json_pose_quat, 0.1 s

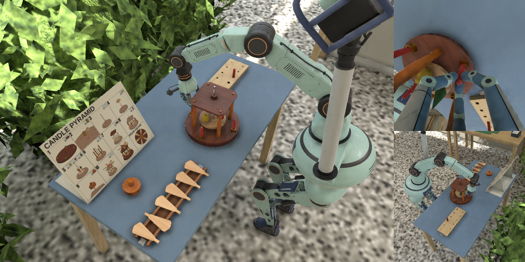R 523 145 95, -23 -2 -97, 53 -84 -11, 9, tips 0 -12 146, 11 6 146, -11 6 146. Base. Camera -79 1065 1186, 34 -55 -76, -84 -54 1
{"arm": {"position": [0.523, 0.145, 0.095], "rotation": [0.024, -0.952, -0.281, 0.114], "gripper": 0.009, "thumb": [0.000, -0.012, 0.146], "index": [0.011, 0.006, 0.146], "middle": [-0.011, 0.006, 0.146]}, "base": [0.000, 0.000, 0.000]}

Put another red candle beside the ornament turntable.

{"arm": {"position": [0.523, 0.145, 0.091], "gripper": 0.000, "thumb": [0.000, 0.000, 0.140], "index": [-0.004, -0.003, 0.137], "middle": [0.003, -0.004, 0.137]}}
